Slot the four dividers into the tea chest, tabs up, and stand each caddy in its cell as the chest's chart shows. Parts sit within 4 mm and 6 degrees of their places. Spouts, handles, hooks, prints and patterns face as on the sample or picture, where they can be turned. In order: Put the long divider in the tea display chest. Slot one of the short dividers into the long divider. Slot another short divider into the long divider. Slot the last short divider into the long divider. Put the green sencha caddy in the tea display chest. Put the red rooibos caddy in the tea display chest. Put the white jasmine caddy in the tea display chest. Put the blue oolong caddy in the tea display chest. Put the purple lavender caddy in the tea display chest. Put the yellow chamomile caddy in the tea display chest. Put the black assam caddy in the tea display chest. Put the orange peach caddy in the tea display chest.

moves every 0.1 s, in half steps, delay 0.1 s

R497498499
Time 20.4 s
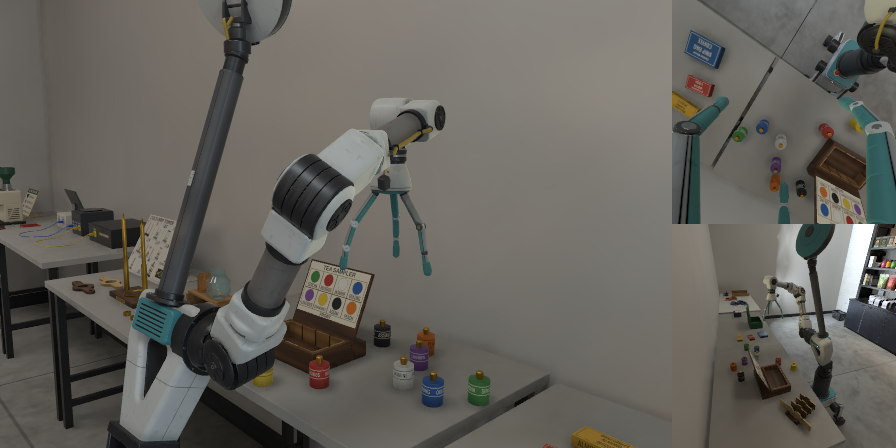C509 R532565533500600499429501571175t500404700i583548700m417548700e494522457

R494494499
R493484497e492484498
R492468496502500499500e482466498
R491454494e477448498
R491444497501500497500e479440502
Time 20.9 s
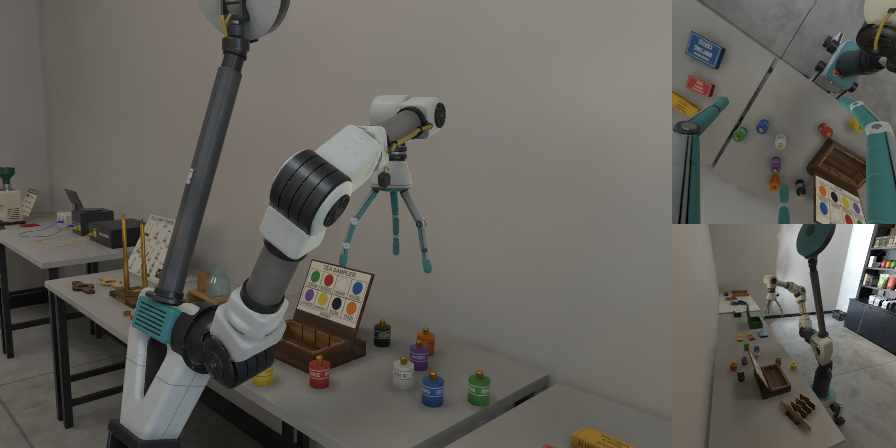C509 R532563533500600499429501571175t500404700i583548700m417548700e492519457

R494436499e488440503
R496438501e497444502
R497440499e501448502
R497448499e503450498
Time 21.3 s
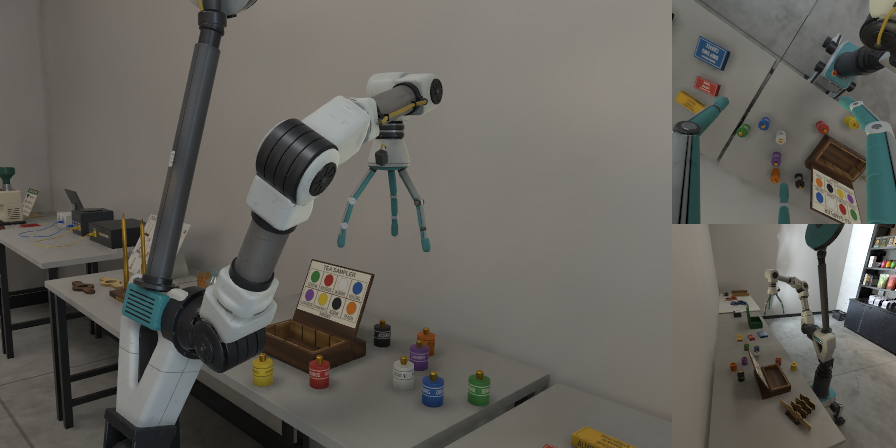C509 R531552532501600500429501571175t500404700i583548700m417548700e488508457

R498450501502500499500e503450498
R498448501e505452497
R498448501e504452499
R498450501500500500500e507454500
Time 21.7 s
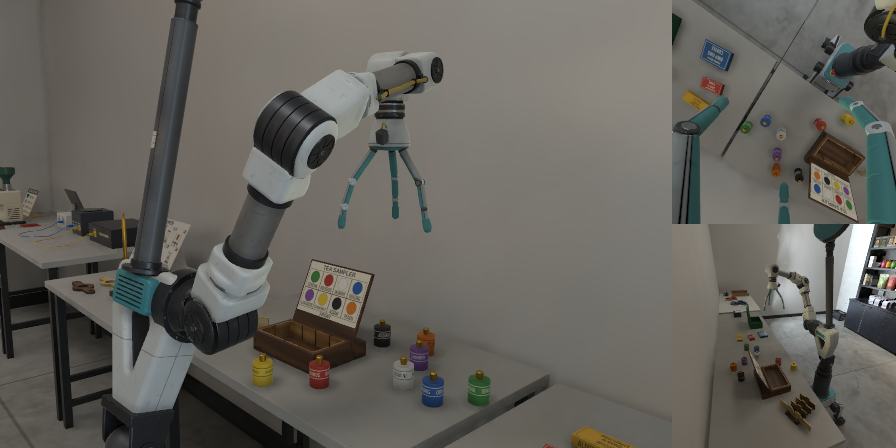C509 R531542532501600500429501571175t500404700i583548700m417548700e488498457

R497450502e506454501
R497450502e507454500
R497450502e507454500
R498452501e507454500
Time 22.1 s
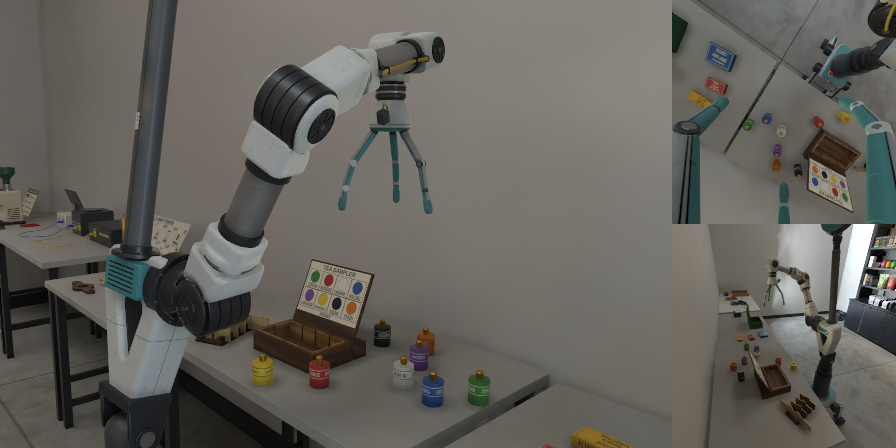C509 R531534532501600500429501571175t500404700i583548700m417548700e488489458

R498454501500500500500e507454500
R499452503e506454501
R499452503e508454502
R499454503e508454502
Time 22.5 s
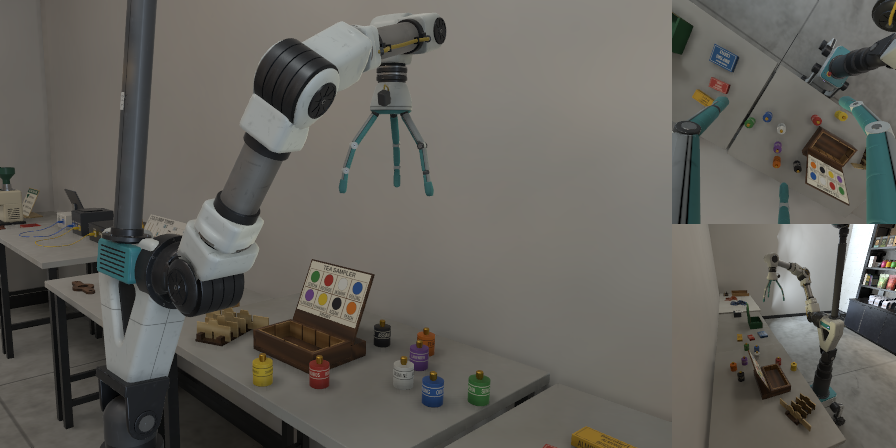C509 R531525533501600500429501571175t500404700i583548700m417548700e488480458

R499460503500500500500e509456499
R499470503e509464499
Re508480497
R498494501498500501500
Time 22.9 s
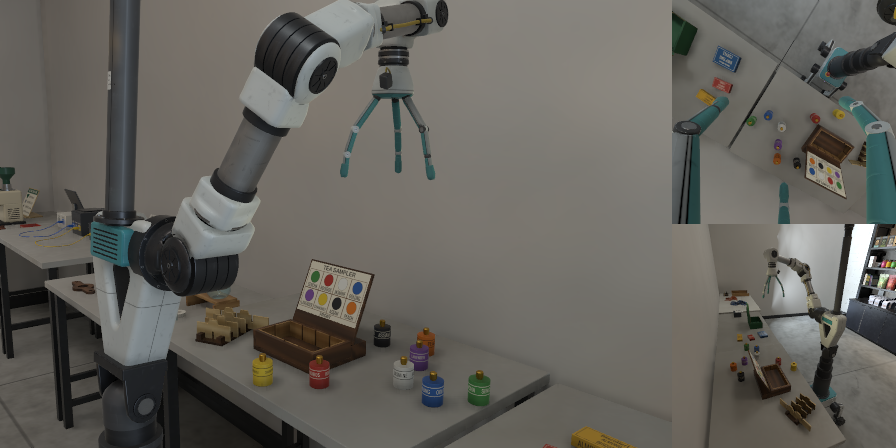C509 R532518533501600500429501571175t500404700i583548700m417548700e489472458

hold
hold
hold
hold
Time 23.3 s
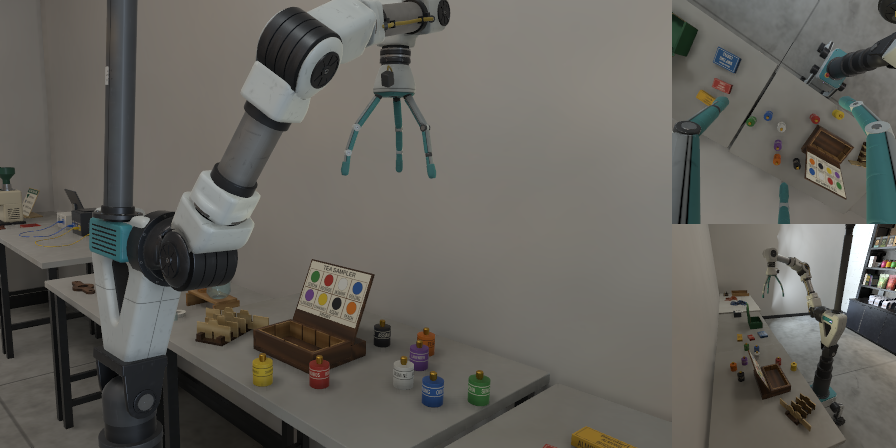C509 R532518533500600499429501571175t500404700i583548700m417548700e489471459

B500503507
R496496501 B501509523
B502516539
R490496511499500498500 B502520548
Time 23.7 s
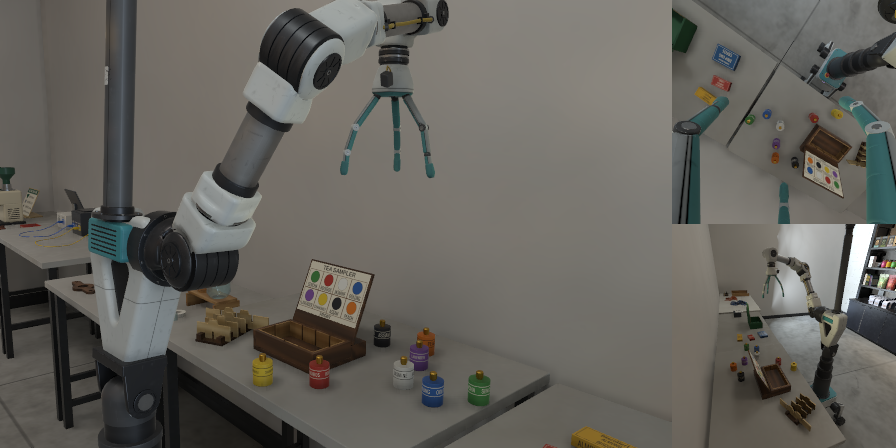C509 R531518537500600500427500568175t500404700i583548700m417548700e490471463

B502519547
R489494501 B502514537
B501507519
hold
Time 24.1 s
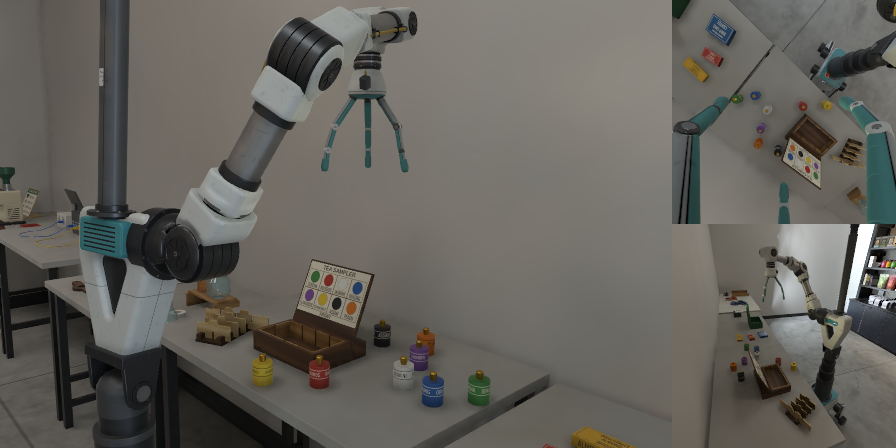C509 R519517563501600498419502558175t500404700i583548700m417548700e490470481

hold
hold
hold
hold
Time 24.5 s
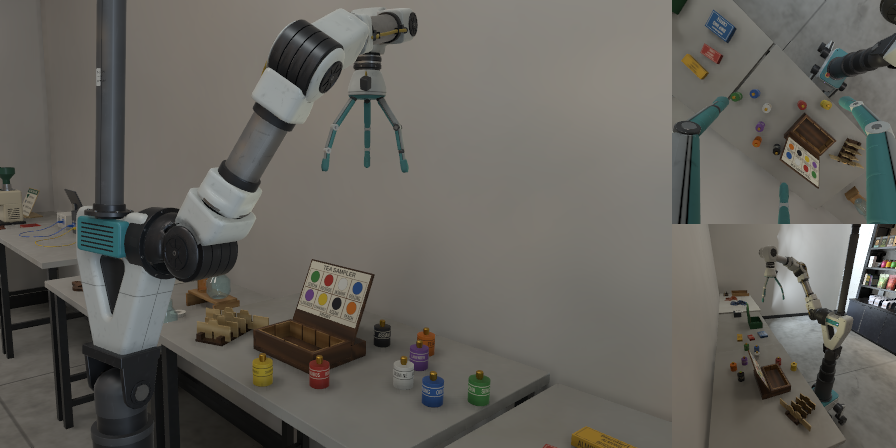C509 R521518561500600499418501557175t500404700i583548700m417548700e491471481

hold
hold
hold
hold
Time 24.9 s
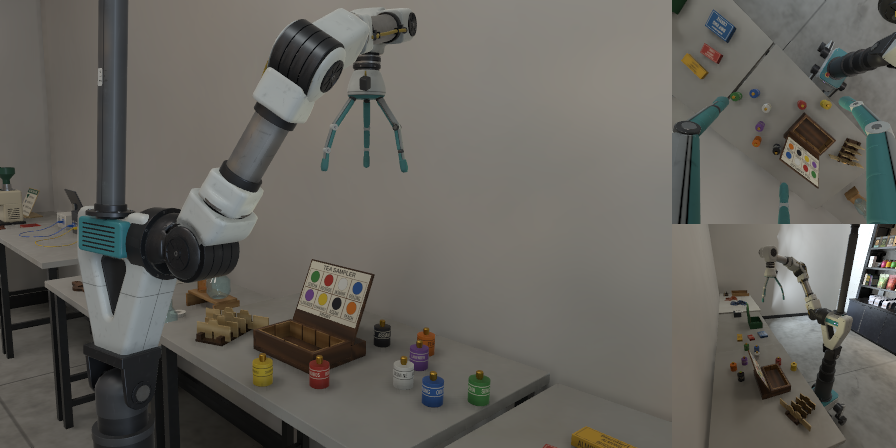C509 R520518562500600499418501557175t500404700i583548700m417548700e490470482

hold
hold
hold
R498496495
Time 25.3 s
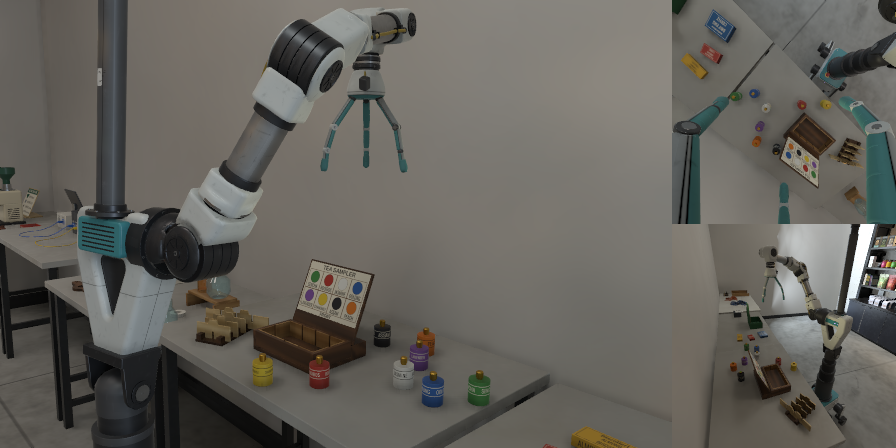C509 R520518562500600499418501557175t500404700i583548700m417548700e490471482

R501492487502500499500
R505490476504500498500
R509488466507500497500
R512488458508498499500
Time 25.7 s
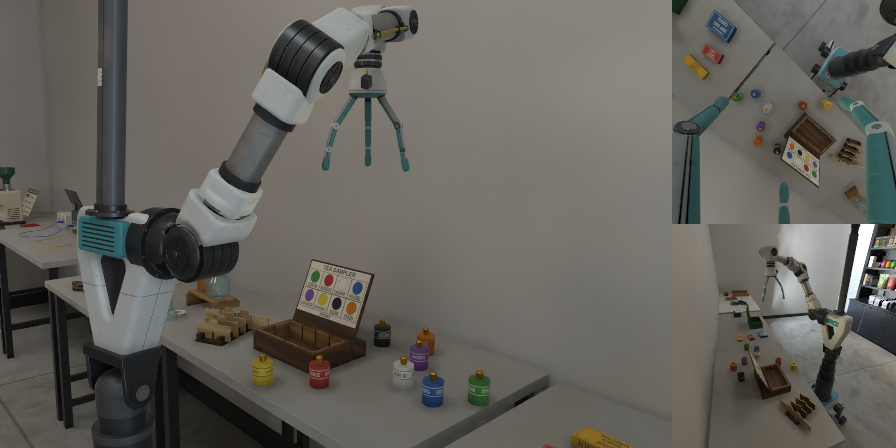C509 R521517560501600501418500557175t500404700i583548700m417548700e490471479

R516486452510498498500
R519486444510498498500
R518488437512498497500e503530433
R520490430514496496500e503536427
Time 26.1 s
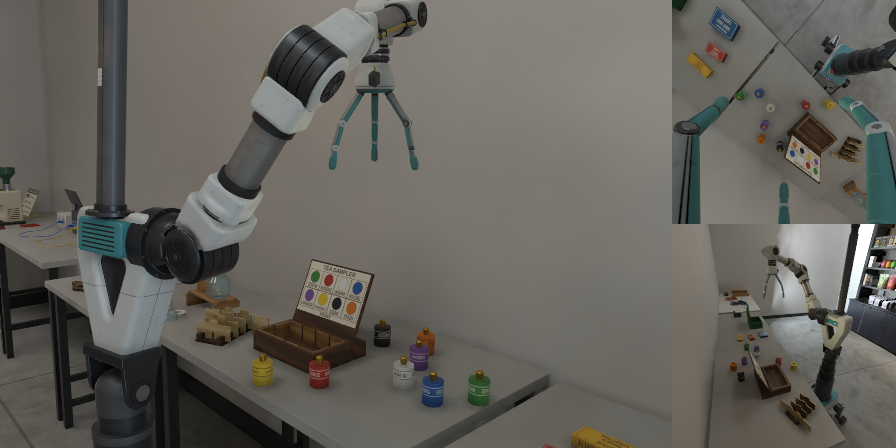C509 R525515551502600507417498556175t500404700i583548700m417548700e491475470

R521494428514496498500
R520498426516494497500
R521504428516492497500
R519510428518490496500
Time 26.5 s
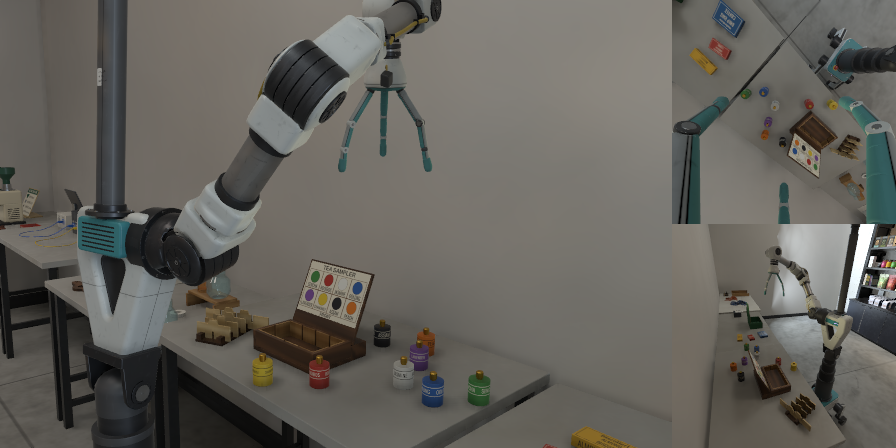C509 R530514539503598517416493553175t500404700i583548700m417548700e492482456

R518514431518488496500e517578425
R518520436519486494500e519586428
R516526443519482494500e523592438
R515530454519480494500e529600446
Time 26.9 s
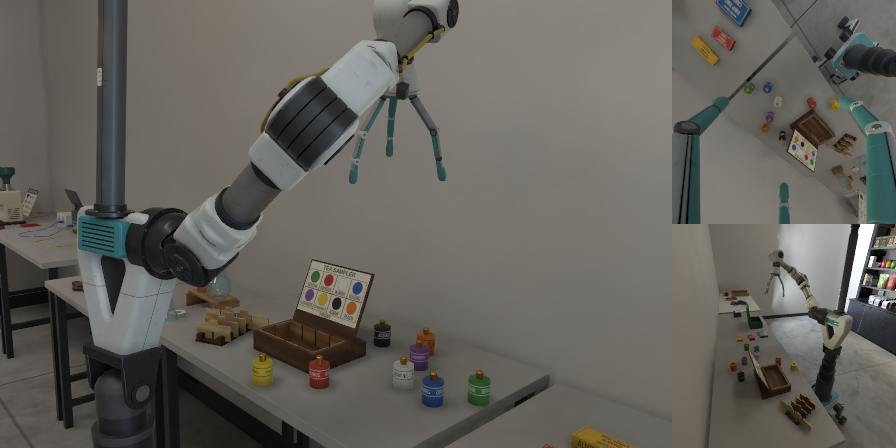C509 R534517527504595530412490546175t500404700i583548700m417548700e494496442

R513532466518478492500e536602458
R513534479518476490500e541606469
R509540492517474488500e547608482
R512548508514474487500e553608496
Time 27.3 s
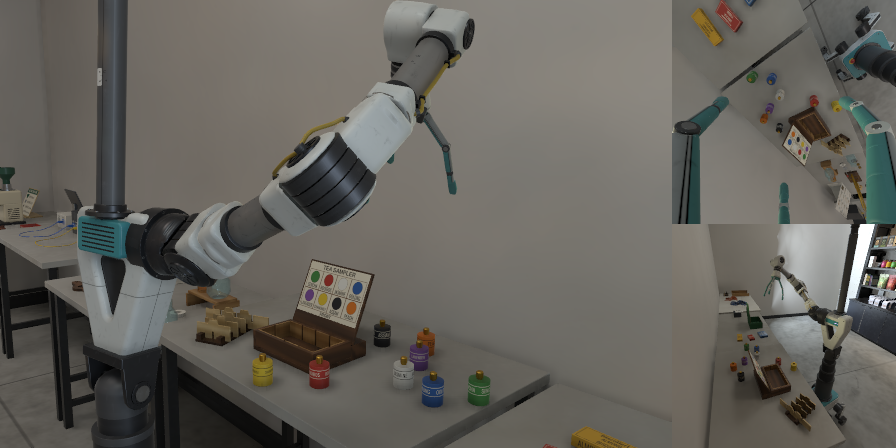C509 R537523522504591542406489531175t500404700i583548700m417548700e500514434

R516560526509472485500e561606515
R520574546501472482500e570602535
R521588569494472476500e576600554
R517596595489470474500e580588574
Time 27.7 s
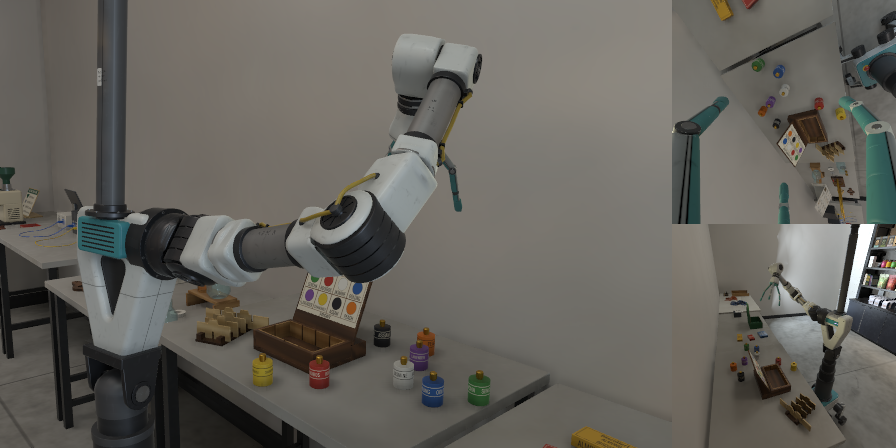C509 R541536527504588547401497514175t500404700i583548700m417548700e510532435

R507596615484466474500e579572592
R489588629482462475500e573554603
R467580634482456479500
R446570635482452484500
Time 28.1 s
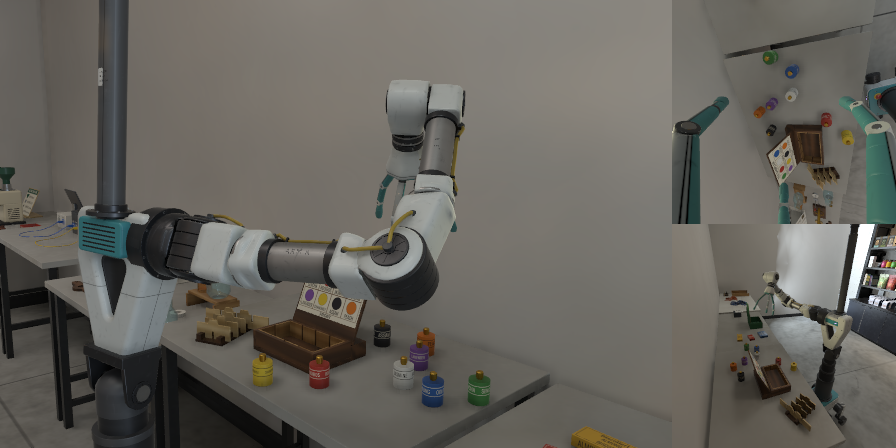C509 R542553547509591540401513492175t500404700i583548700m417548700e526547452

R425562629483448490500e545514613
R410552620482446493500e531484596
R399544603483444496500e521470589
R393540590481444497500e519482599
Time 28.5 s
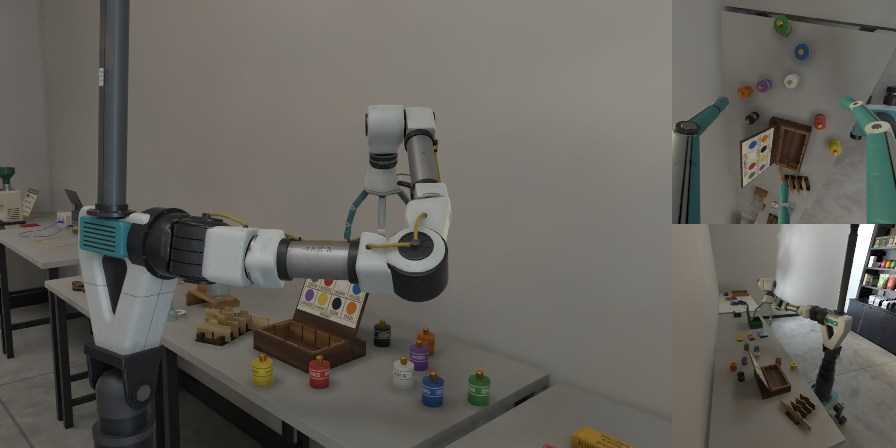C509 R529565569503595531410517459175t500404700i583548700m417548700e536551476

R397538578481448497500e514486597
R401532563481452497500e508482593
R406528550481456497500e502474584
R415524541482458495500e499476577
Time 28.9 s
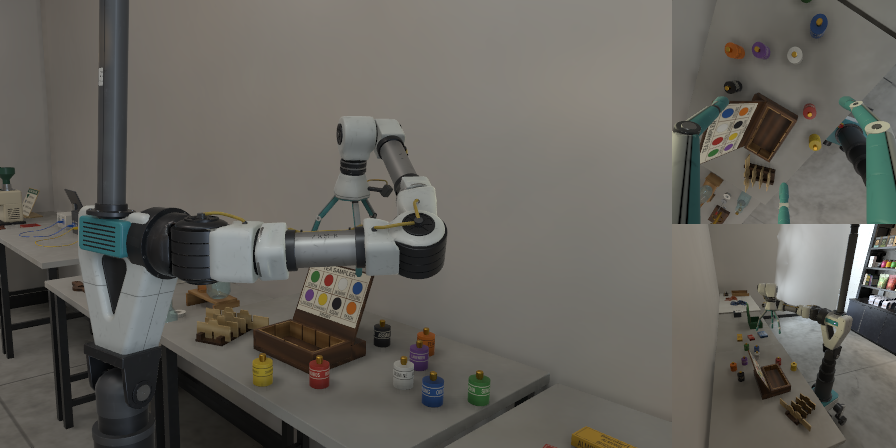C509 R511572583497598519429511431175t500404700i583548700m417548700e539547496

R425522533482462495500e495476570
R432518525484468494500e494480561
R443516519487472495500e493480549
R451514513489476494500e492484543
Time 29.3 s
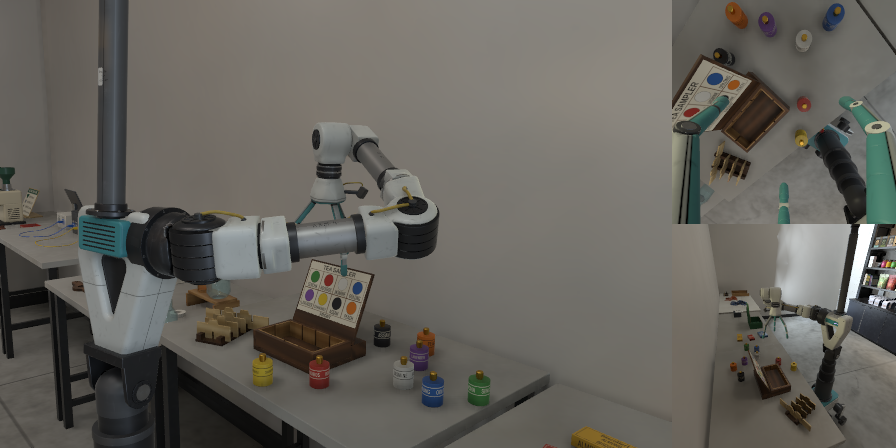C509 R498577588497600507447505415175t500404700i583548700m417548700e538542511

R460510509489482496500e493484534
R467506505492486497500e493486525
R478504505495490498500
hold
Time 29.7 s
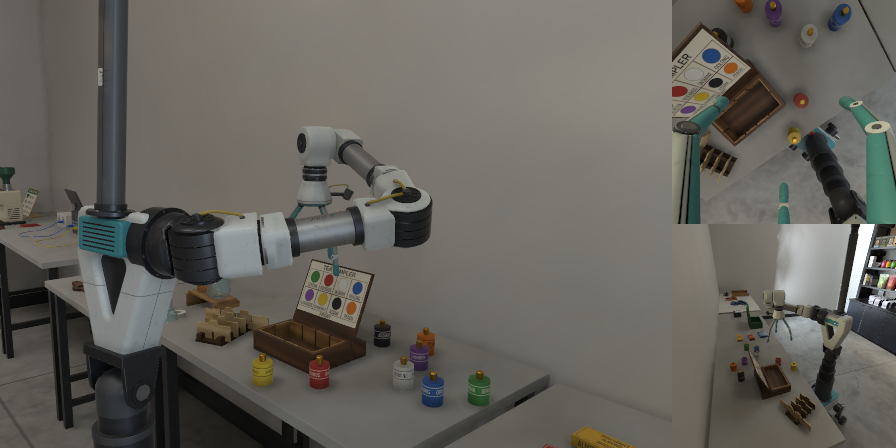C509 R491579589499600501457501410175t500404700i583548700m417548700e536538519

hold
R496498500
hold
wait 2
R497498499
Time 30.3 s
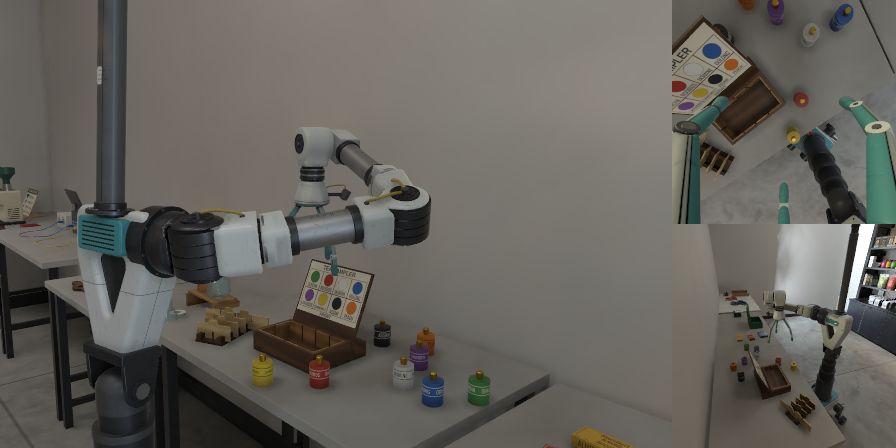C509 R491579590500600500459500409175t500404700i583548700m417548700e536538521

hold
R495498498
R495496498
hold
R496496500
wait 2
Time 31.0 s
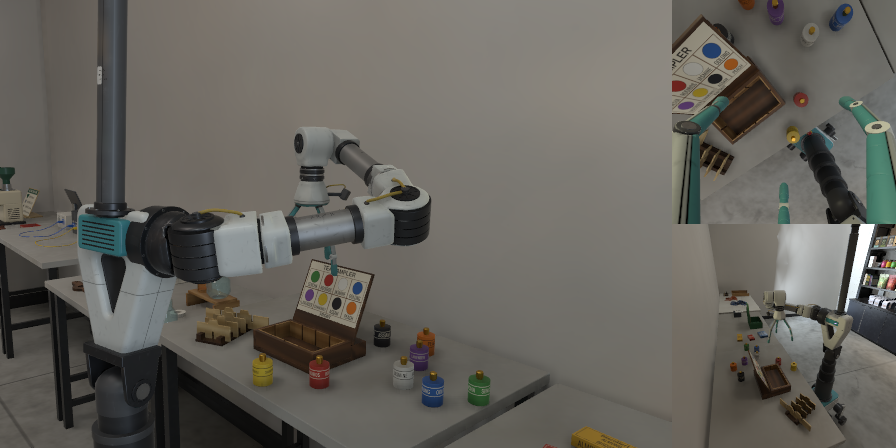C509 R490579589500600500459500409175t500404700i583548700m417548700e536538521

R496478500t500503500i497499500m503499500e499480494
R496462502t500509500i492496500m508496500
R489454509t500512500i490494500m510494500e490450498
R480462520t500511500i491494500m509494500e484440507
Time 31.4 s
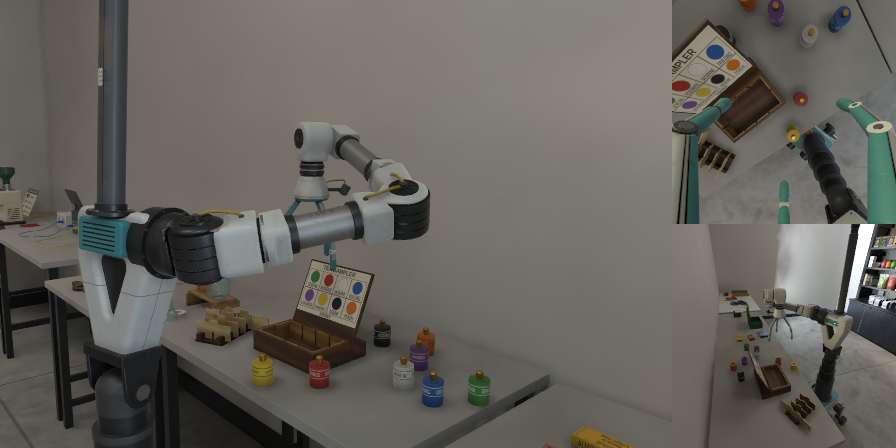C509 R490575590499600500459500409166t500410700i577545700m423545700e535535521

R467484539499500498500t500511500i491494500m509494500e480438520
R453510558t500511500i490495500m510494500e479460542
R441532576t500511500i490495500m510495500e476486569
R434546588t500511500i490495500m510495500e470502587
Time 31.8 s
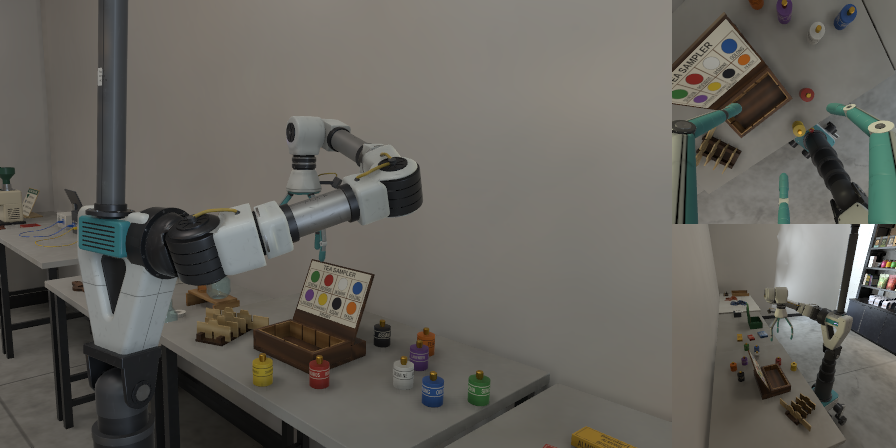C509 R484574597500600500459500409137t500425700i565538700m435537700e532525525

R429552592t500511500i491494500m510495500
R427554593t500511500i491494500m509494500
R424556592t500511500i490494500m510494500
R427558593t500511500i490494500m510494500
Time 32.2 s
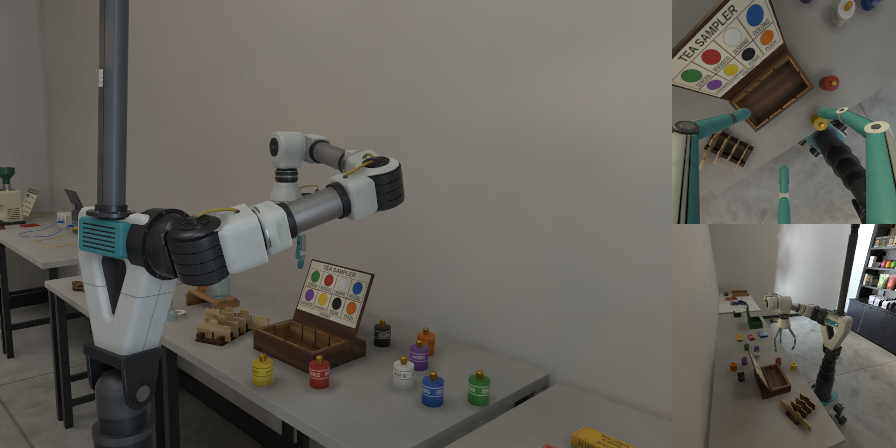C509 R472583614500600499459499409109t500440700i553531700m447531700e525525543

R428560590t500511500i490494500m510494500
R429558592t500512500i490494500m510494500
R428558590t500512500i490494500m510494500
R429558592t500512500i490494500m510494500
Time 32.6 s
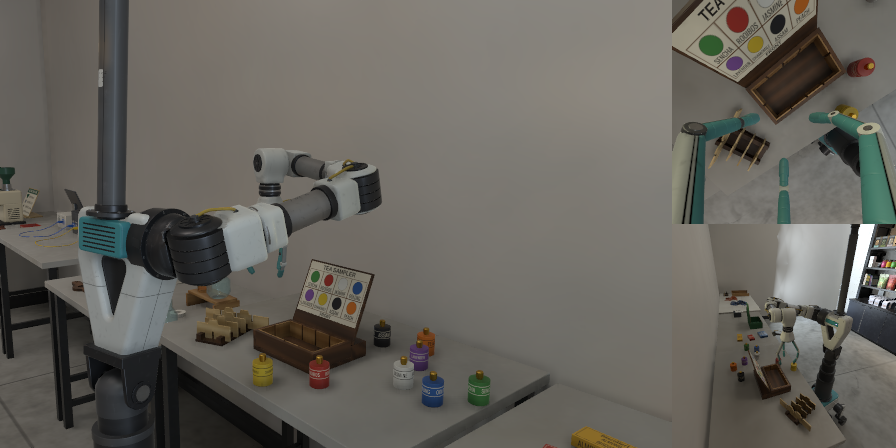C509 R459594631500600499459499409080t500455700i541523700m460523700e515529560

R429558592502498499500t500512500i489494500m511494500
R429558592t500512500i489494500m511494500
R428560590t500513500i489494500m511494500
R428562590t500513500i489494500m511494500
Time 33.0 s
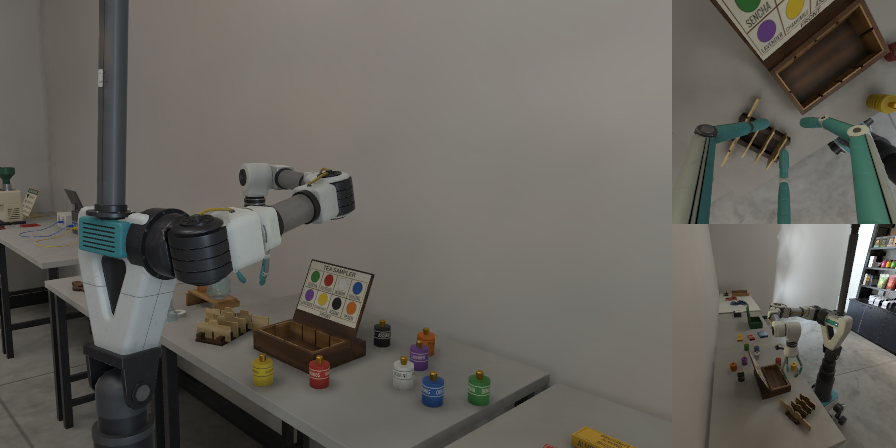C509 R447605648500600499460499408049t500470700i527516700m473516700e501535576

R432564589t500506500i489494500m510494500
R436566583t500506500i495497500m505497500
R446568567t500502499m502499499
R462568547t500509498i492495497m508495497
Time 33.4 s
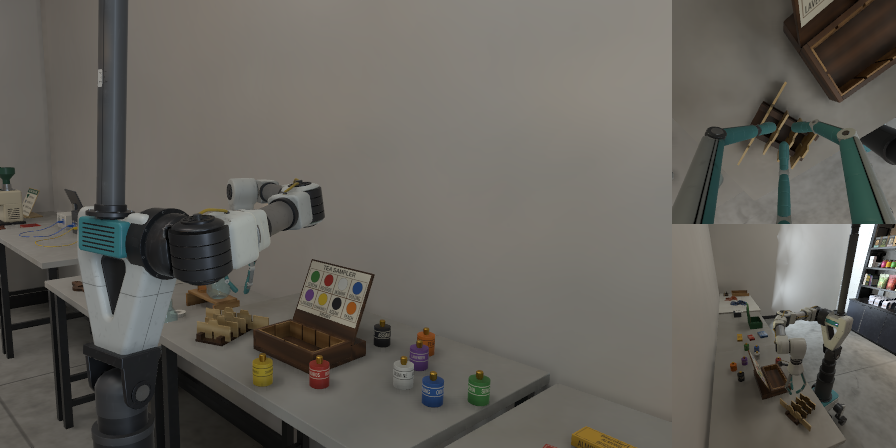C509 R435617664500600499460499408025t500481700i517510700m483510700e484542588

R479558527t500501500i498499500m502499500
R491546508
R497528499
R499512498
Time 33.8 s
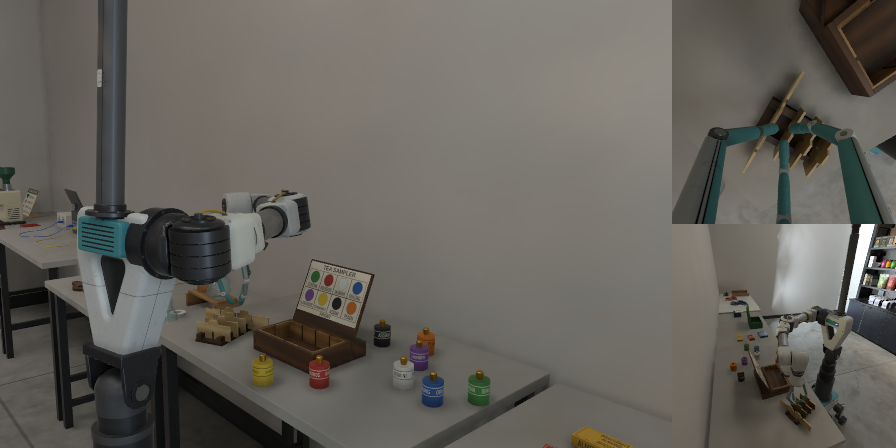C509 R432628669500600499460499408020t500483699i514508700m486508699e475549592

hold
hold
R509498505500502500500
R519502509
R523510512502502499500
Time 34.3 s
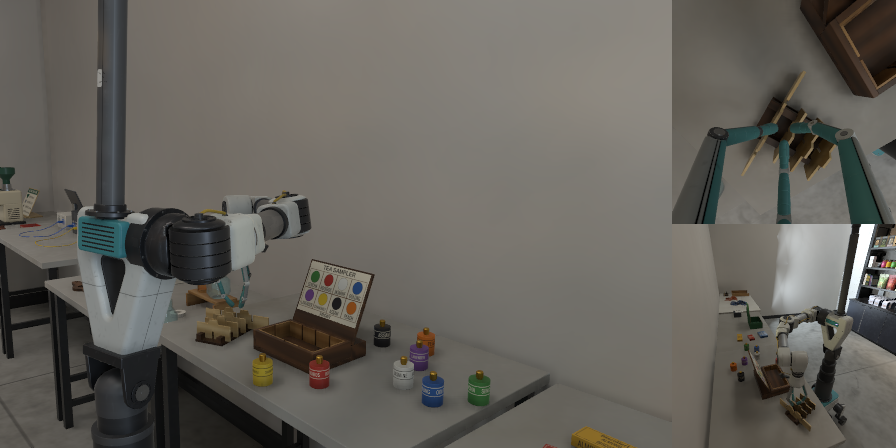C509 R432629669500600500460500409021t500483700i515508700m486508700e476550592

R517522510502502499500
R509530505
R501532502t500503500i497498500m502498500
R498528501t500505500i495497500m504497500
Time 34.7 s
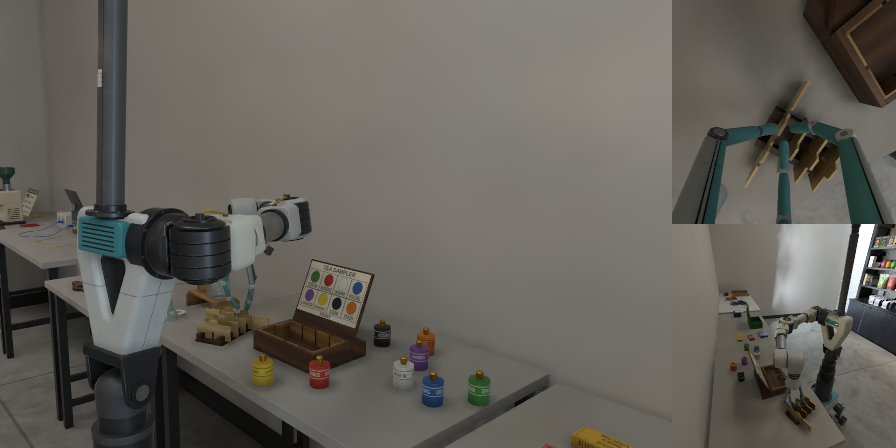C509 R436632671500600500458500409021t500483700i515508700m486508700e476552592

R498520501t500505500m505497500
Rt500505500i495497500m505498500
R497504499t500505500i495497500m505498500
Rt500505500i495497500m505497500
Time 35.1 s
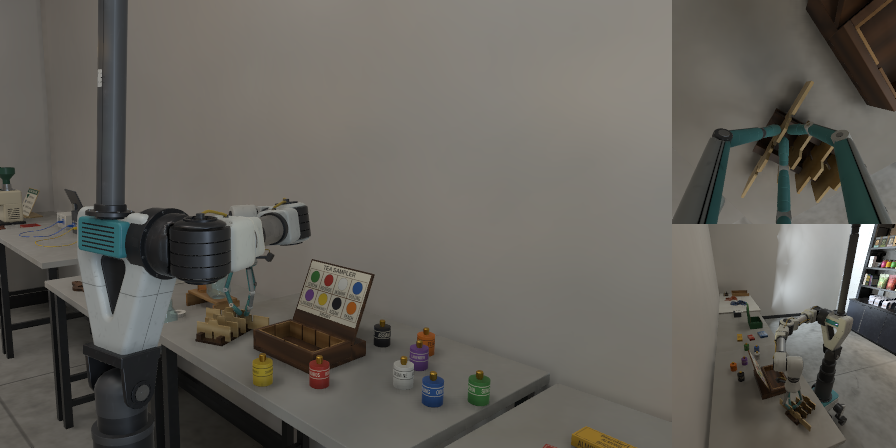C509 R436637671500600500458500409010t500488700i509506700m490506700e475554592

Rt500500499i500499500m505497500
Rm505496499
R497496499t500507498i494495497m504496498
R497480499t500513496i487492494m510493494
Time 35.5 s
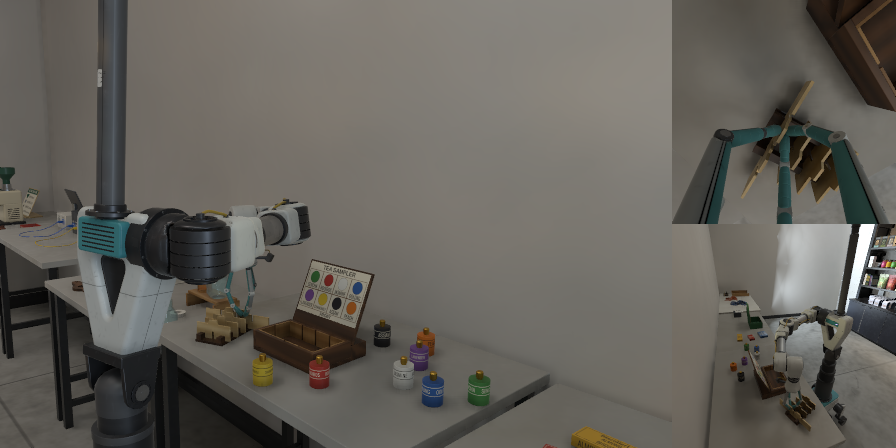C509 R436637671500600500458500409005t500489700i507505700m495504700e475554592

R501460497t500517494i481489491m516490491
R509446490500502500500m517488491
R521442478500504500500m515489492
R543444459501510502500
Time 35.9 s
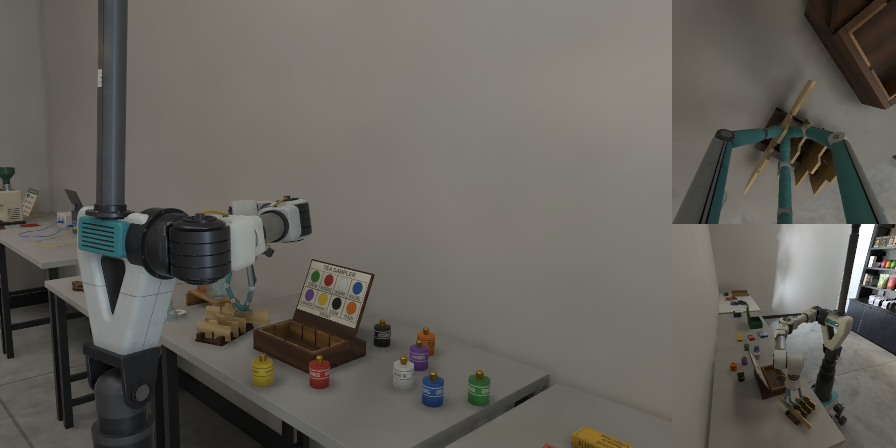C509 R436632671500600500458501409001t500491699i505504699m496504699e477551591

R562448442502514504500
R577454427500516504500
R584460417500516504500
R583468411500518504500
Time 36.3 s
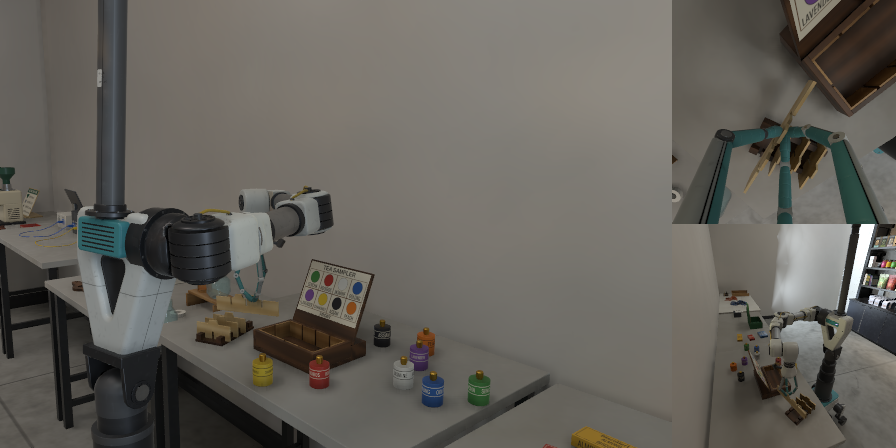C509 R446622662499600502451501413001t500491699i505504699m496504699e492546584

R581476406502518504500
R577484401502518504500
R576488399502518504500
R574492400500518504500
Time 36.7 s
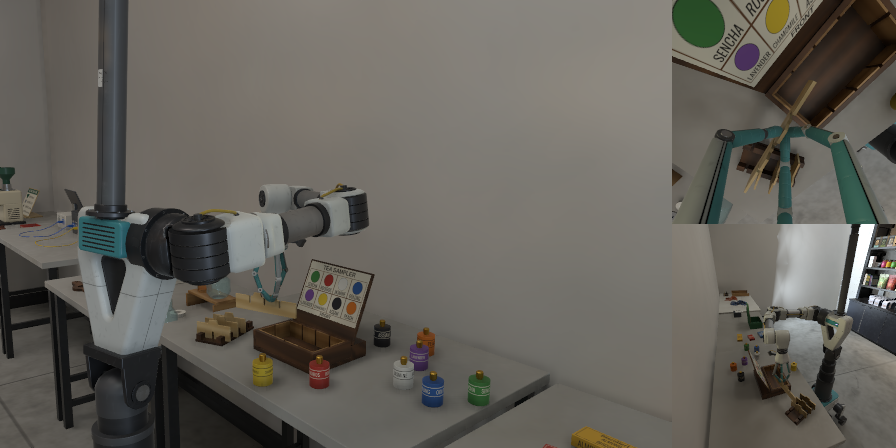C509 R462618646497600504442501419001t500491699i505504699m496504699e512543568

R574494400500518504500
R569496404500516504500
R564500411501516502500
R551508427501512502500
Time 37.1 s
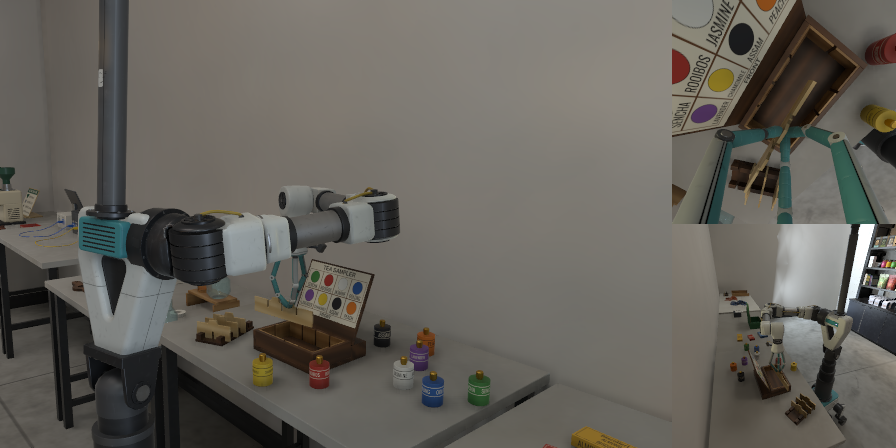C509 R476617628494600506433500426001t500492699i505504699m496504699e526544548

R538518446500508500500
R519528470498504501500
R507532486
R498524496
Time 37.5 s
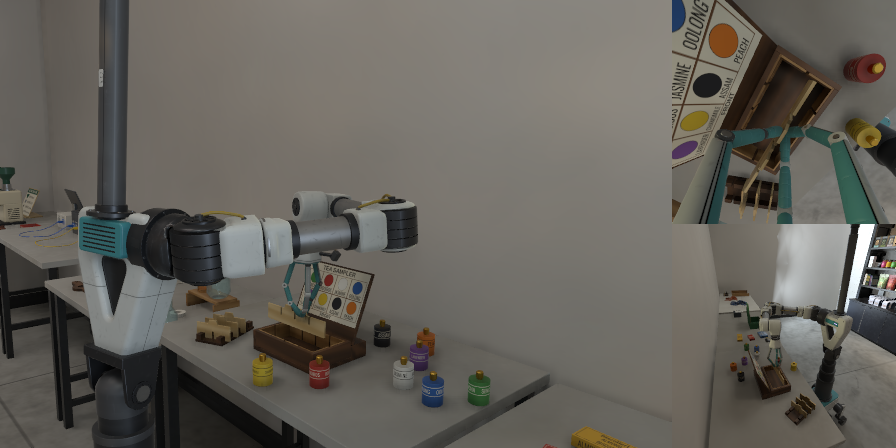C509 R484620617494600507429500430001t500492699i505504699m496504699e532546536

hold
hold
hold
R509494505504502500500
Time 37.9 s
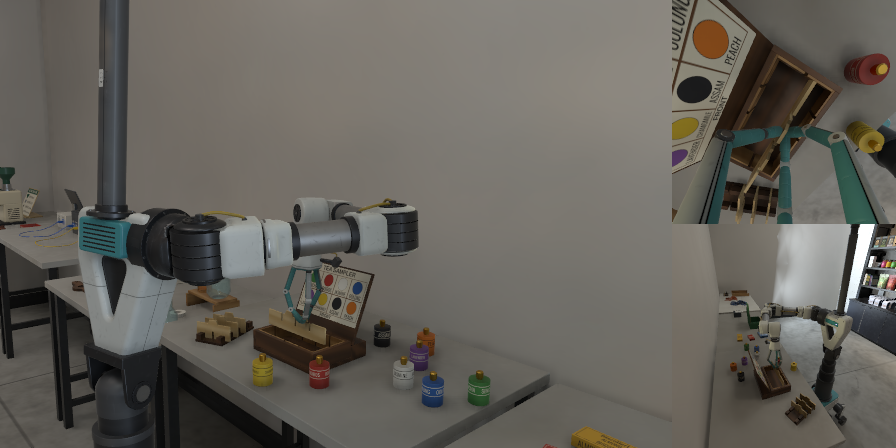C509 R484623616494600506429500430001t500492699i505504699m496504699e532547535

R517490510508504499500
R517490508508504499500
hold
hold
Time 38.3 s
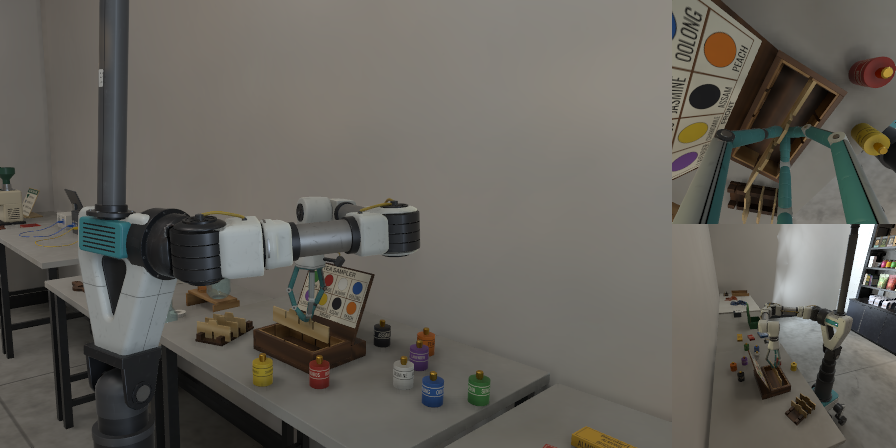C509 R487622618494599510427502431001t500492699i505504699m496504699e533547533

hold
hold
R497502499501500502500
R497508499
R499510498502500504500
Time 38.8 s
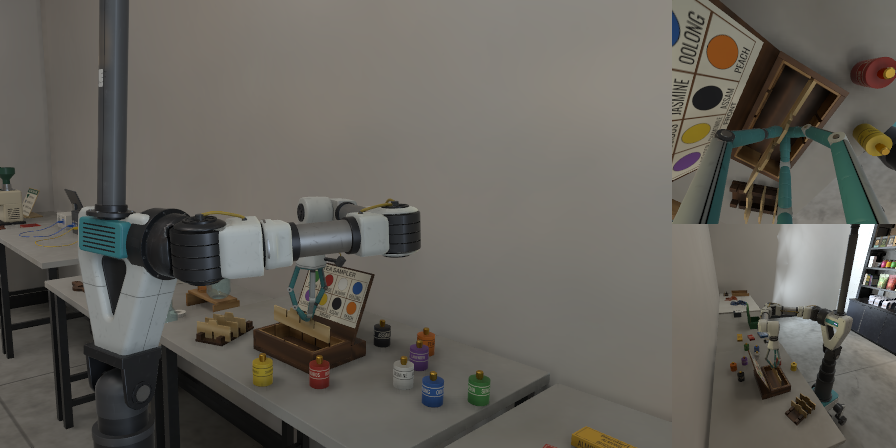C509 R487623618494599510427503431001t500492699i505504699m496504699e533547533

R499510498
R498506496
R495500493
R492498492
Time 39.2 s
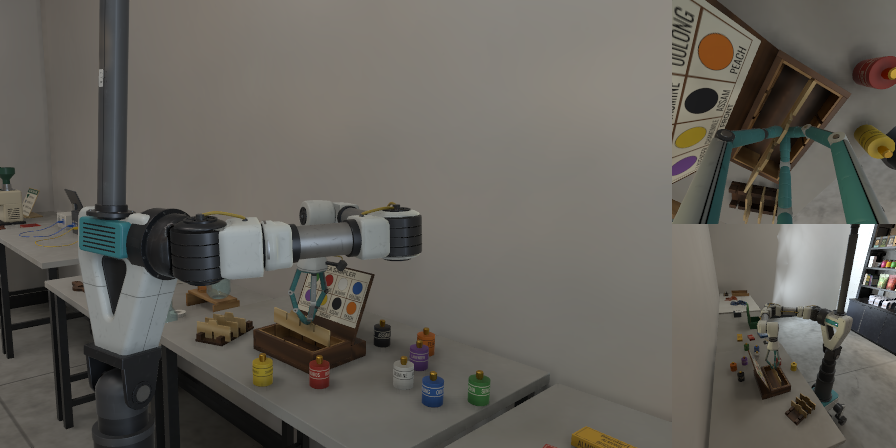C509 R487625618492599511427502431001t500492699i505504699m496504699e534549532

R490496493
R495498498
R501498502
R504498505
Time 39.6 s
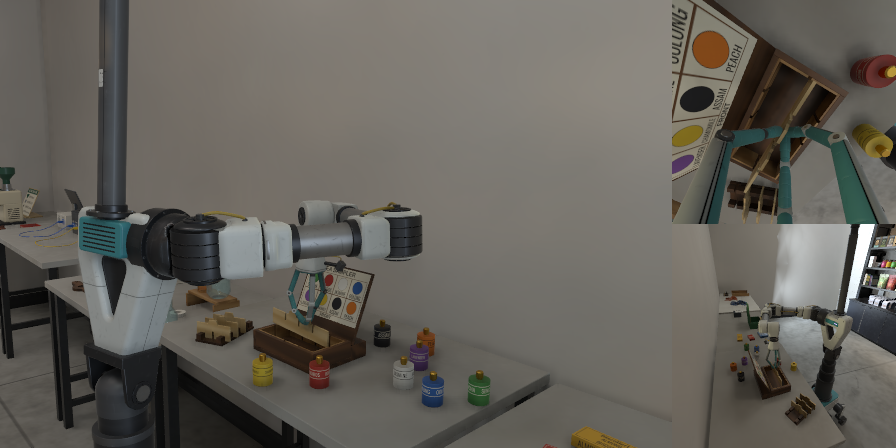C509 R486625617492599511427502431001t500492699i505504699m496504699e534549531

R504498505
R500498500
R494498496
R492498492
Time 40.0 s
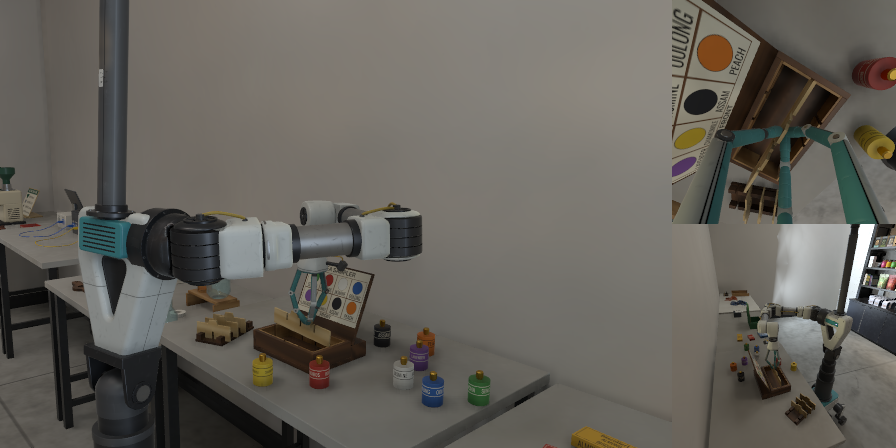C509 R487625617492599511427502431001t500492699i505504699m496504699e534549531

R492496492
R497496497
R501498502
R504498505
